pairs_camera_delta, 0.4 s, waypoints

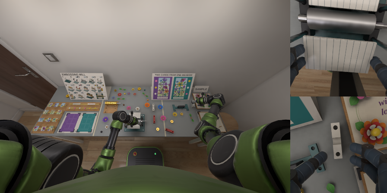R 511 71 971, 5 25 97, 98 15 -9, 36, tips 0 -27 145, 12 26 147, -12 26 146. L -99 250 833, 0 53 85, 100 1 0, 105, tips 0 61 146, 12 -61 147, -12 -61 147. Base. Head 0 57. Camera 938, 0 -54 -84

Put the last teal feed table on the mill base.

R: position x=+0 y=+0 z=+0 grip=+1 thumb thumb_x=+0 thumb_y=+0 thumb_z=+0 index index_x=+0 index_y=+0 index_z=+0 middle middle_x=+0 middle_y=-1 middle_z=+0 | L: position x=+0 y=+3 z=+5 rotation rx=+0.2 ry=+0.0 rz=+0.0 grip=-15 thumb thumb_x=+0 thumb_y=-12 thumb_z=+2 index index_x=+0 index_y=+10 index_z=+2 middle middle_x=+0 middle_y=+10 middle_z=+2 | base forward=+0 left=+0 turn_left=+0.0
